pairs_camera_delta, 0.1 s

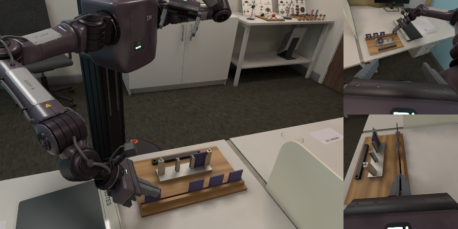R -46 195 634, 69 44 57, 32 53 -79, 3. L 21 -309 888, -25 92 -31, -97 -25 4, 110. Base. Camera 575, 6 -84 -54

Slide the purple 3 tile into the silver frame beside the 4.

R: position x=+1 y=-3 z=-2 grip=-3 | L: position x=+0 y=+0 z=+0 | base forward=+0 left=+0 turn_left=+0.0
